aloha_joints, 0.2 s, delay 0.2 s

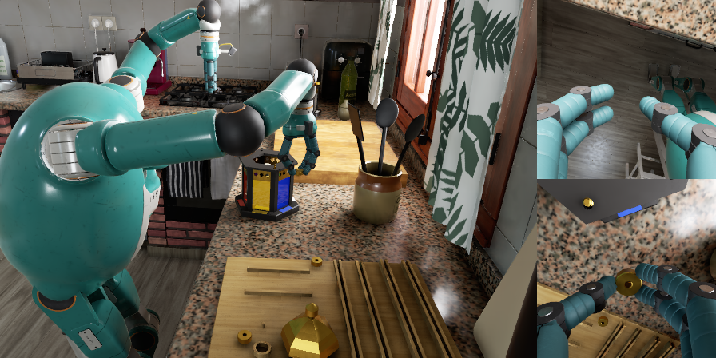R joints 107 45 -68 83 -81 99 -141, 515 -76 169, 3 1 -100, 92 40 3, 16, tips 0 -17 145, 12 16 146, -12 15 147. L joints 103 108 -53 118 -56 112 -46, 299 370 281, 0 0 -100, 1 -100 0, 24, tips 0 21 146, 12 -20 146, -12 -20 147. Torso joints 465. Base. Camera 302 -1084 580, 12 91 -40, 99 -12 3
[1.803, 1.883, -0.933, 2.060, -0.975, 1.951, -0.801, 0.19, 0.000, 0.021, 0.146, 0.012, -0.020, 0.146, -0.012, -0.020, 0.147, 1.872, 0.780, -1.185, 1.449, -1.418, 1.724, -2.453, 0.12, 0.000, -0.017, 0.145, 0.012, 0.016, 0.146, -0.012, 0.015, 0.147, 0.465, 0.000, 0.000, 0.000]

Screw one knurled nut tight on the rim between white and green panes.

[1.799, 1.882, -0.936, 2.060, -0.977, 1.948, -0.802, 0.19, 0.000, 0.021, 0.146, 0.012, -0.020, 0.146, -0.012, -0.019, 0.146, 1.997, 0.512, -1.173, 1.184, -1.399, 1.770, -2.887, 0.01, 0.000, -0.007, 0.141, 0.012, 0.009, 0.144, -0.012, 0.006, 0.144, 0.466, 0.000, 0.000, 0.000]
